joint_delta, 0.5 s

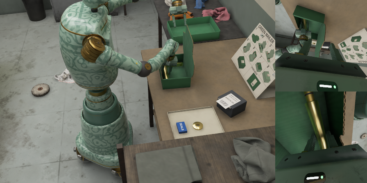R joints 59 -5 -63 61 93 -120 5, 462 39 22, -17 2 -99, -99 -3 17, 38. L joints 86 50 -73 73 144 -92 -38, 578 250 251, 8 -65 -76, 100 9 2, 60. Torso joints 337. Base. Camera 311 -1563 1282, -2 75 -66, 100 -3 -6

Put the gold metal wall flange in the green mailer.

R572542508584657378630530 L500500500500500500501500
